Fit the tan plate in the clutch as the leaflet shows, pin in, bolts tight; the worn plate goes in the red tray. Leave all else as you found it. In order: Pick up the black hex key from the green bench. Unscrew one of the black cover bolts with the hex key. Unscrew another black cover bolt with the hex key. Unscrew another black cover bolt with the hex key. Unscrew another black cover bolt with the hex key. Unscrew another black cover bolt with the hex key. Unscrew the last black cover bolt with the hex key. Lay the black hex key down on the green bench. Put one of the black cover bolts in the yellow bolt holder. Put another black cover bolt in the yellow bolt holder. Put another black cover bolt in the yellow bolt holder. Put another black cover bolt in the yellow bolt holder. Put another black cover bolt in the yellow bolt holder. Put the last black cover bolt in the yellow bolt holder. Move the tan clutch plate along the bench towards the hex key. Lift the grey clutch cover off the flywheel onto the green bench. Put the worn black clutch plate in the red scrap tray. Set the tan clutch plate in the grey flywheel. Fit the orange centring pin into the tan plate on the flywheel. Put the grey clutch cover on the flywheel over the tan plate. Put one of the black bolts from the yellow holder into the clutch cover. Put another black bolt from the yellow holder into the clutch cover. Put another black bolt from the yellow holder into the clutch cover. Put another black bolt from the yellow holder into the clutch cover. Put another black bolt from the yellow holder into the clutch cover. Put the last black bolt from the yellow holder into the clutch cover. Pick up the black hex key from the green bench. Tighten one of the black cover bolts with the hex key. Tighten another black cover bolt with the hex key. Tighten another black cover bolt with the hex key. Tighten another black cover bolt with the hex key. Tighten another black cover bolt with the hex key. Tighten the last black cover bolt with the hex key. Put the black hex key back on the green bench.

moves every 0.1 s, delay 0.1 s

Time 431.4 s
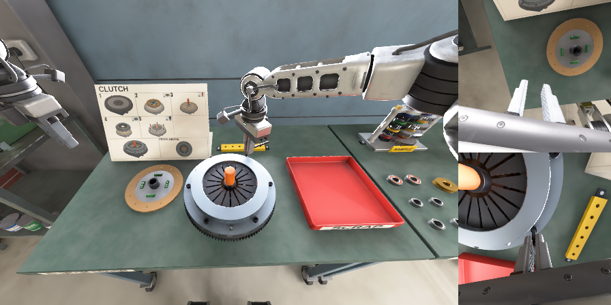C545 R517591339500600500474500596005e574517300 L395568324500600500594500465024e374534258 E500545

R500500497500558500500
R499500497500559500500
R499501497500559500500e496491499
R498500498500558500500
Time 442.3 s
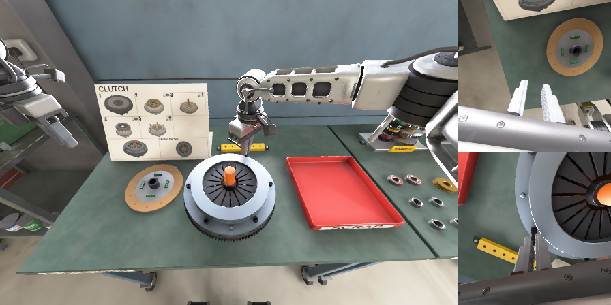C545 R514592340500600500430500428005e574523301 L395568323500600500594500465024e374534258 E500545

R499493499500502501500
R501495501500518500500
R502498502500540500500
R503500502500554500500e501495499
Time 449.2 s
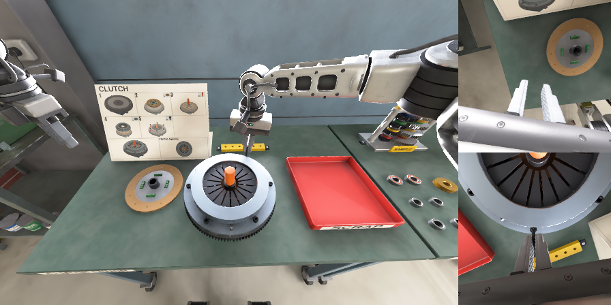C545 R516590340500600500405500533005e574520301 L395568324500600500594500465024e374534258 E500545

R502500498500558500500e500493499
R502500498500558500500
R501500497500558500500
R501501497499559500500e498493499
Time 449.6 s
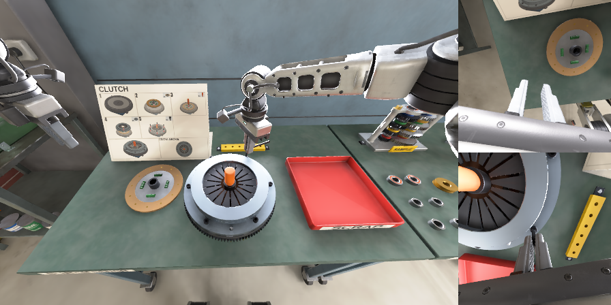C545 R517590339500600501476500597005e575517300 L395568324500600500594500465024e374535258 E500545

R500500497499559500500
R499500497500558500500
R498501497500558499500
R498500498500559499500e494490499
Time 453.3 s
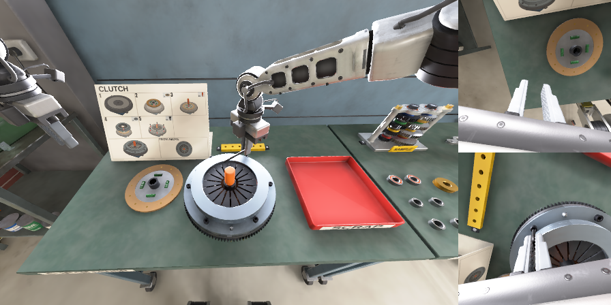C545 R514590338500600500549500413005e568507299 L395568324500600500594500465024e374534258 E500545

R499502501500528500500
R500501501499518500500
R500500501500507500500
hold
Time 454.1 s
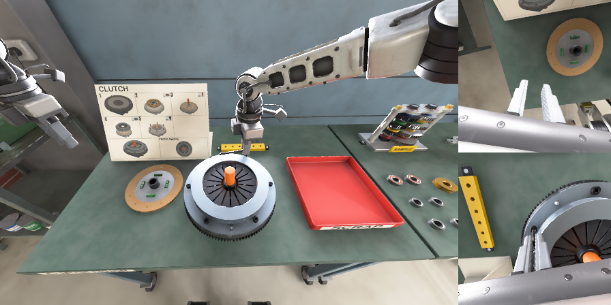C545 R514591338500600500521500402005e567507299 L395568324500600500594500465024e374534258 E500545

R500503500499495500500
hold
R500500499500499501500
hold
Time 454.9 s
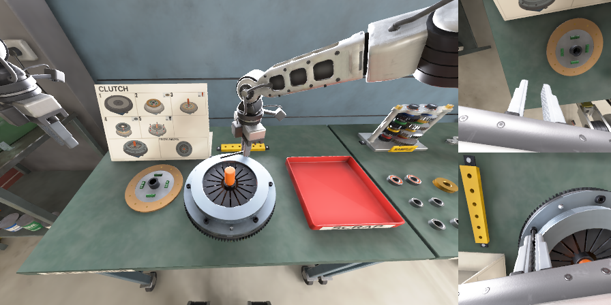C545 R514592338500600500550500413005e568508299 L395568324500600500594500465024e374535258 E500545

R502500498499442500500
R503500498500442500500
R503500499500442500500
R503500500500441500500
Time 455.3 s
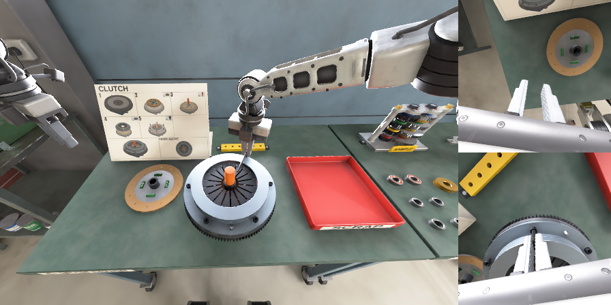C545 R515591337500600500598500482005e572512300 L395568324500600500594500465024e374534258 E500545

R503500501500441500500e504506501
R502500501500442500500
R502500502500442500500
R501500502500442501500
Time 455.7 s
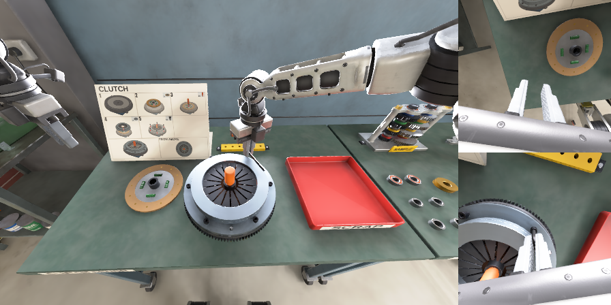C545 R516592337501600500583499556005e573514300 L395568324500600500594500465024e374534258 E500545

R501500503499442501500
R500500503500441500500
R499500503500441500500e500502500
R498500502500442500500
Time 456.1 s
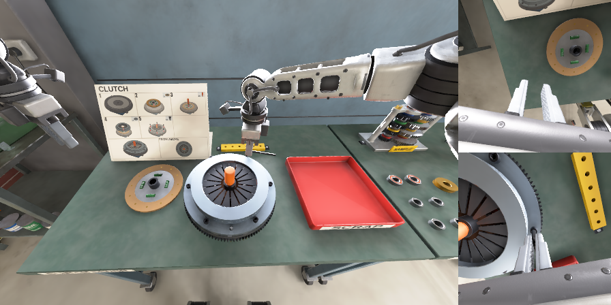C545 R517592339501600500498500600005e575518301 L395568324500600500594500465024e374534258 E500545

R498500502500442501500
R497500502500441501500
R497500501500442501500
R496500501500442500500
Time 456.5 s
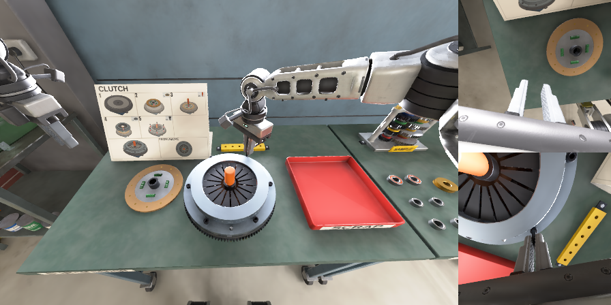C545 R516591340500600501422500562005e575521301 L395568323500600500594500465024e374534258 E500545

R496500500500441500500
R496500499500441500500e498502501
R496500499499442501500e497500501
R497500498499442500500e498503501
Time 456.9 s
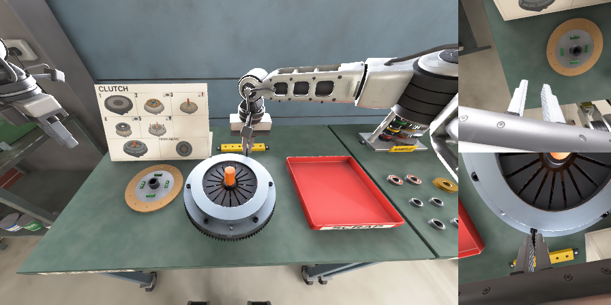C545 R515592340500600501402500479005e574522301 L395568324500600500594500465024e374535258 E500545

R497499498500446500500
R498495498500468500500
R499491499500495501500
R501493500500525501500
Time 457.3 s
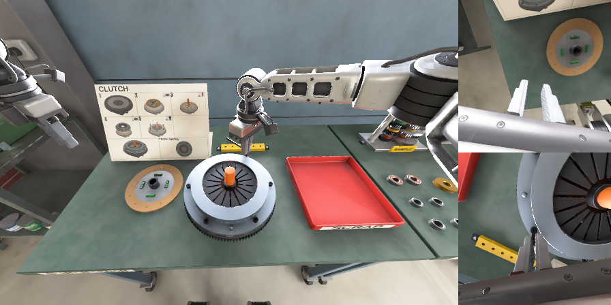C545 R514590339500600500431500427005e574523301 L395568323500600500594500465024e374534258 E500545

R503498502500548500500
R503501502499557500500
R502501501500558500500e500494499
R503500500500558500500
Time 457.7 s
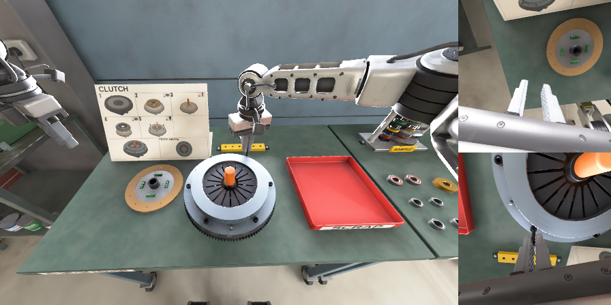C545 R515589340500600500401500488005e575521301 L395568324500600500594500465024e374534258 E500545

R503500499500558500500
R503501499500559500500
R503500499500559500500e500493499
R502500498500558500500
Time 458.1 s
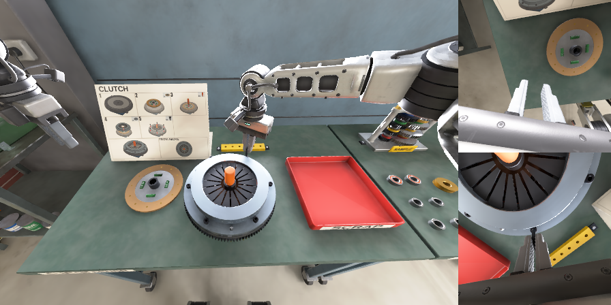C545 R516590340500600500421500561005e575520301 L395568324500600500594500465024e374534258 E500545

R501500497500558500500
R501500497500559500500
R501500497500559500500e499493499
R500501497500558500500
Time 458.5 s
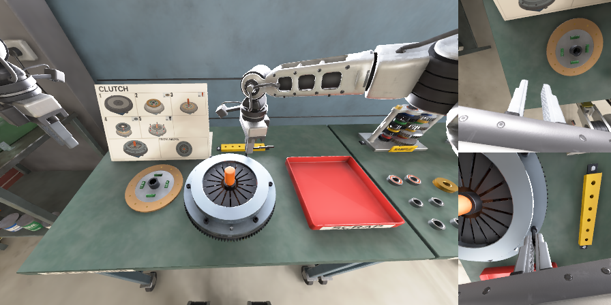C545 R517590339500600500508500600005e575516300 L395568324500600500594500465024e374534258 E500545

R499500497500558500500
R498500497500559500500e495490499
R498500498500559500500
R497500499500558500500
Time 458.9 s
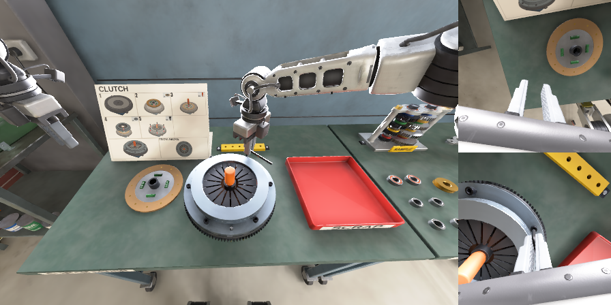C545 R516590337500600500582500557005e573513300 L395568324500600500594500465024e374534258 E500545

R497501499499558500500
R497500500500559500500
R497500501500559500500e492490499
R497500501500558500500
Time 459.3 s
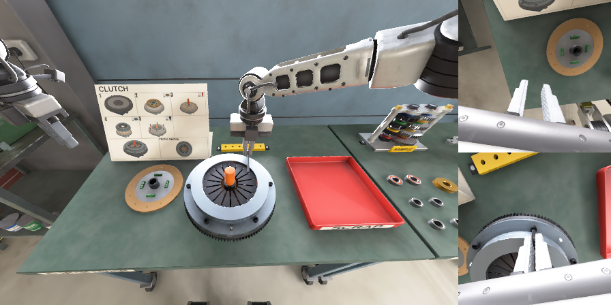C545 R515590337500600500596500472005e571509299 L395568324500600500594500465024e374534258 E500545

R498500502500558500500
R498501502500558500500
R499500502499555500500
R499500501499534500500
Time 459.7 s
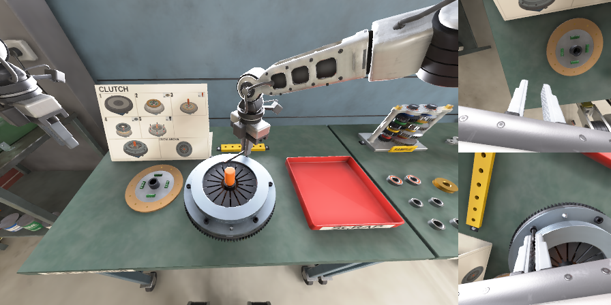C545 R514590338500600500550500413005e568507299 L395568324500600500594500465024e374535258 E500545

R500500501500512500500
hold
hold
hold
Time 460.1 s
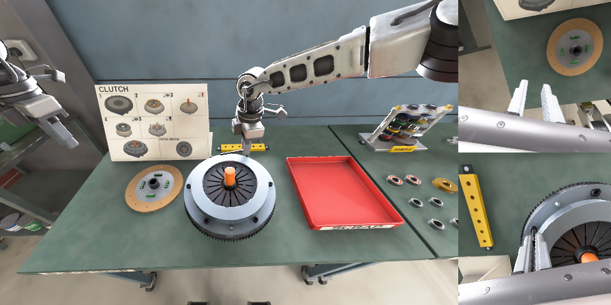C545 R514590338500600500521500402005e567506299 L395568324500600500594500465024e374535258 E500545

R500501499500498500500
R500503499500496499500
R500503500500495500500
R500503500500491500500
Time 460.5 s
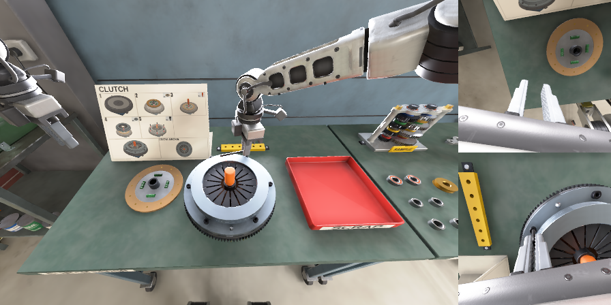C545 R514591338500600500526500403005e567506299 L395568324500600500594500465024e374535258 E500545

R500503499500474500500
R501503498500456500500
R502503498500447500500e507507501
R502502498500446500500
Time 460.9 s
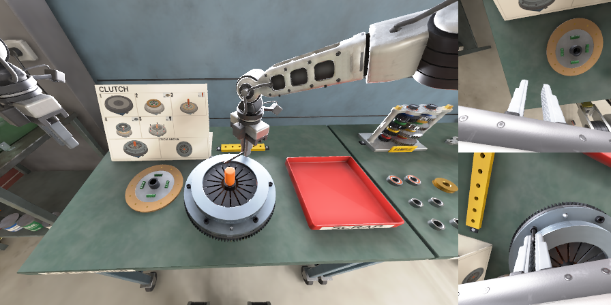C545 R514591338500600500566500425005e568508300 L395568324500600500594500465024e374535258 E500545

R503502498500446500500
R503502499499445500500
R503502500499445500500
R502502500500446500500
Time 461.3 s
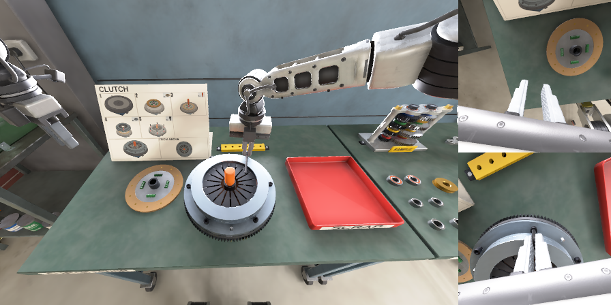C545 R515591337500600500600500507005e572512300 L395568324500600500594500465024e374535258 E500545

R502502501500446501500e505506500
R502501501500446501500
R501500502500446500500
R501500502500446500500
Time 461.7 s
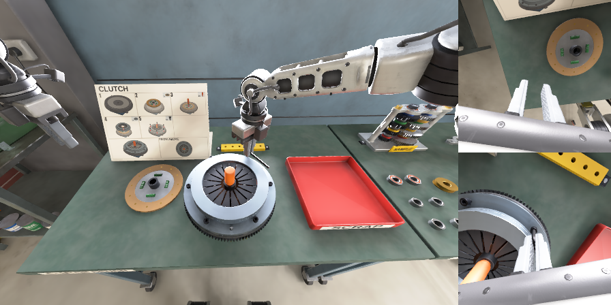C545 R516591338500600500571500570005e574514300 L395568324500600500594500465024e374534258 E500545

R500500502500446500500
R500500503500446501500
R499500503500446501500e500504501
R498500502500446500500
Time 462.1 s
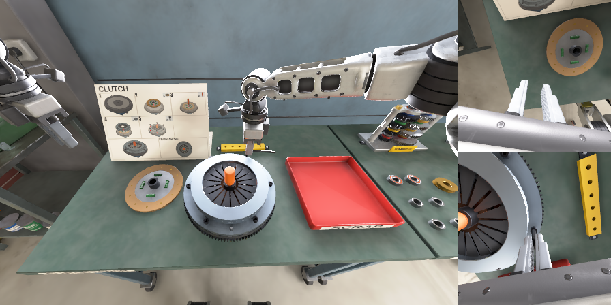C545 R517591339500600500498500600005e575518300 L395568324500600500594500465024e374534258 E500545

R498500502500446500500
R497500502500446501500
R497500501500446501500
R497500501500446500500
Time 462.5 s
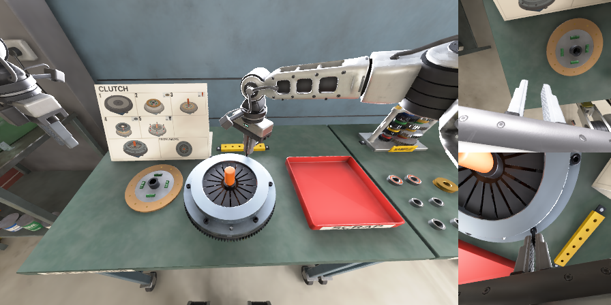C545 R516591340500600500426500567005e575520301 L395568324500600500594500465024e374534258 E500545

R496500500499446500500
R496500500499450500500e497502501
R497498499500470501500
R499495499
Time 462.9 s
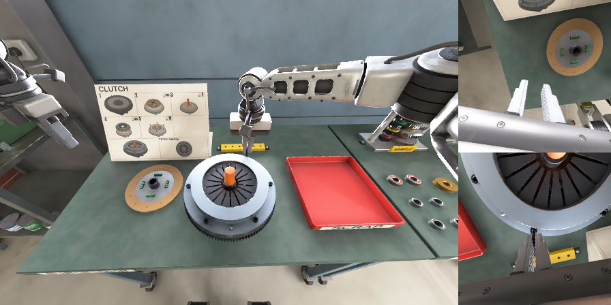C545 R515591340500600500400500497005e574522301 L395568324500600500594500465024e374534258 E500545

R499493499500501500500
R500494500500511500500
R502498500500530500500
R503500500500546500500
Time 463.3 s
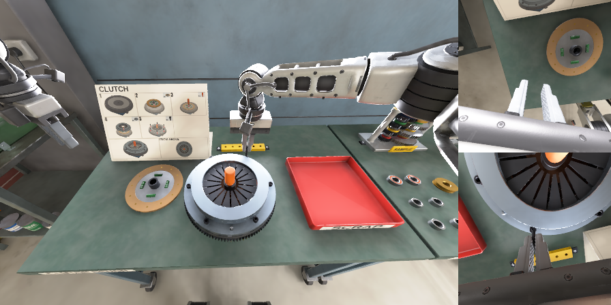C545 R515589340500600500400500509005e574521301 L395568324500600500594500465024e374534258 E500545

R503500499500552500500
R502500499500553500500e501492498
R502500498500553500500
R502500497500553500500
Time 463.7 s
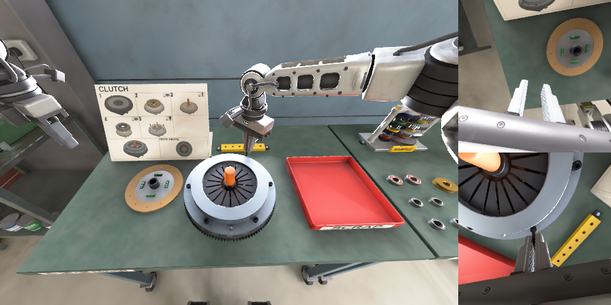C545 R516589340500600500435500576005e575519301 L395568323500600500594500465024e374534258 E500545

R501500498500553500500
R501501498500553500500
R500501497500553500500
R500500497500553500500e498492499
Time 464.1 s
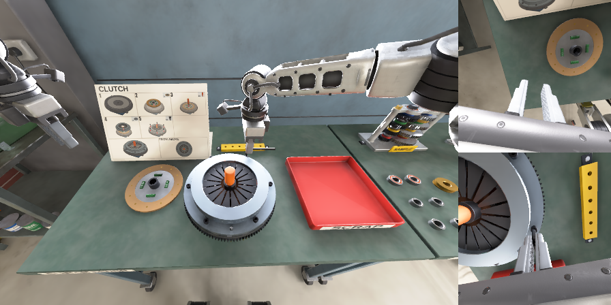C545 R517589338500600500510500600005e575517300 L395568324500600500594500465024e374534258 E500545

R499500498500553500500
R498500498500553500500
R498501498500553500500
R498500499500553500500e494491499
